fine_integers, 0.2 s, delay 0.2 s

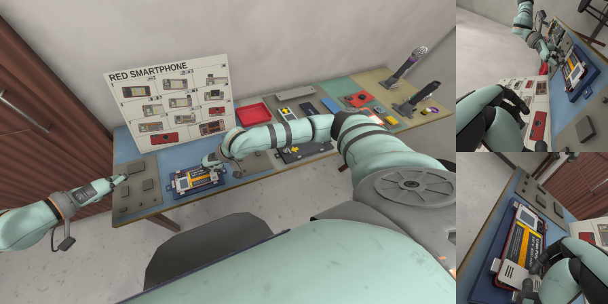R 356 -73 25, -1 -7 -100, 42 90 -7, 2, tips 15 29 90, 15 50 92, 5 37 58. L 365 207 112, 47 -23 -85, -24 89 -38, 27, tips 13 -12 90, 13 -67 91, 5 -37 62. Base. Head -20 54. Camera 92 -24 583, 49 -20 -85, -34 -94 2
35647,-7331,2519,6763,30566,-1110,217,1486,2868,9024,1512,5039,9188,546,3651,5769,36489,20687,11228,-4552,26169,-4428,2666,1276,-1243,9037,1304,-6666,9141,529,-3671,6215,0,0,0,-3510,9507

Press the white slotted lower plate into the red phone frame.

35527,-7283,2478,13452,28239,-428,18,1477,3090,8921,1518,4644,9079,546,3651,6169,36506,20698,11217,-4558,26172,-4435,2655,1329,-1267,9045,1278,-6677,9142,530,-3645,6137,-6,2,0,-3505,9503
